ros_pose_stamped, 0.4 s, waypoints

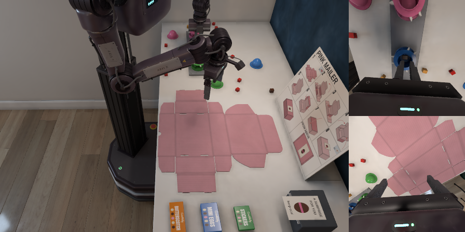R 375 2 984, 0 0 -100, 0 -100 0, 110. L 114 413 872, 0 0 -100, 87 49 0, 14. Base. Camera 630 -743 1698, -33 57 -75, 87 49 -1
right_pose: {position: {x: 0.3753, y: 0.0024, z: 0.9839}, orientation: {x: 1.000, y: 0.000, z: -0.001, w: 0.001}}
right_gripper: {position: 0.1100}
left_pose: {position: {x: 0.1139, y: 0.4131, z: 0.8723}, orientation: {x: 0.506, y: 0.862, z: -0.002, w: 0.001}}
left_gripper: {position: 0.0144}
base: {forward: 0.0000, left: 0.0000, turn_left: 0.000}

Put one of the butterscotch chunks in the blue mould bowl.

right_pose: {position: {x: 0.3757, y: 0.0021, z: 0.9837}, orientation: {x: 1.000, y: 0.000, z: -0.001, w: 0.000}}
left_pose: {position: {x: 0.1882, y: 0.4143, z: 0.8762}, orientation: {x: 0.571, y: 0.821, z: 0.001, w: -0.001}}
left_gripper: {position: 0.0304}
base: {forward: 0.0001, left: 0.0000, turn_left: 0.000}
